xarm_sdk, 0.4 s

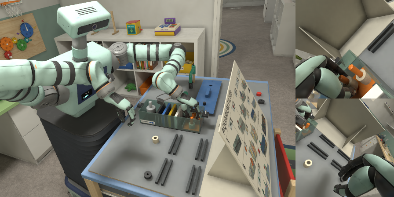R 460 -133 920, 0 0 -100, 100 0 0, 17, tips 12 24 105, 20 54 105, 5 55 106. L 604 115 809, 18 3 -98, -97 -18 -18, 11, tips 13 -22 104, 13 -55 105, 6 -37 53. Base. Camera 886 -554 1364, -52 68 -52, 83 55 -11
right.set_servo_cartesian([460.1, -132.8, 919.7, 179.8, -0.2, 90.2])
right.set_gripper_position(181)
right.move_thumb(12.4, 24.4, 104.7)
right.move_index(19.6, 53.8, 105.3)
right.move_middle(5.1, 54.5, 105.7)
left.set_servo_cartesian([604.1, 114.6, 808.8, -169.4, 0.0, -79.5])
left.set_gripper_position(120)
left.move_thumb(12.6, -22.3, 104.2)
left.move_index(12.5, -55.1, 104.9)
left.move_middle(5.7, -37.4, 53.3)
base.move(0.0, 0.0, 0.0)

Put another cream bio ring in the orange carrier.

right.set_servo_cartesian([460.1, -132.9, 919.7, 179.8, -0.2, 90.2])
right.set_gripper_position(183)
right.move_thumb(12.5, 25.0, 104.7)
right.move_middle(5.1, 53.8, 105.7)
left.set_servo_cartesian([604.1, 114.3, 817.4, -169.2, 0.0, -79.5])
left.set_gripper_position(169)
left.move_thumb(12.6, -18.6, 104.3)
left.move_index(12.5, -57.7, 105.0)
left.move_middle(5.7, -36.9, 53.6)
base.move(0.2, 0.2, 0.0)
